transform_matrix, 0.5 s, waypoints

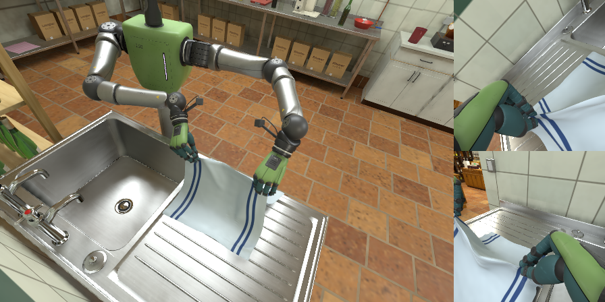R 496 345 439, 14 57 -81, 99 -3 15, 0, tips 15 39 126, 24 48 125, 7 50 127, -10 43 56, -22 42 51. L 579 588 474, 6 0 -100, -93 37 -6, 0, tips 14 -35 125, 19 -48 125, 4 -47 126, -13 -47 121, -28 -49 110. Camera 980 527 1041, -68 -10 -73, -24 97 10
right matrix: -0.056 0.989 0.140 0.496 0.822 -0.034 0.569 0.345 0.567 0.146 -0.810 0.439; gripper: 0.000; thumb: 0.015 0.039 0.126; index: 0.024 0.048 0.125; middle: 0.007 0.050 0.127; ring: -0.010 0.043 0.056; little: -0.022 0.042 0.051
left matrix: -0.369 -0.927 0.065 0.579 -0.929 0.370 -0.003 0.588 -0.022 -0.061 -0.998 0.474; gripper: 0.000; thumb: 0.014 -0.035 0.125; index: 0.019 -0.048 0.125; middle: 0.004 -0.047 0.126; ring: -0.013 -0.047 0.121; little: -0.028 -0.049 0.110

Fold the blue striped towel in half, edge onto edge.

right matrix: -0.202 0.977 0.061 0.465 0.779 0.123 0.615 0.362 0.594 0.172 -0.786 0.542; thumb: 0.017 0.059 0.118; index: 0.021 0.039 0.121; middle: 0.005 0.040 0.121; ring: -0.010 0.042 0.056
left matrix: -0.343 -0.933 0.110 0.539 -0.939 0.345 0.001 0.618 -0.039 -0.103 -0.994 0.550; thumb: 0.017 -0.057 0.118; index: 0.019 -0.038 0.121; middle: 0.004 -0.042 0.123; little: -0.027 -0.050 0.110
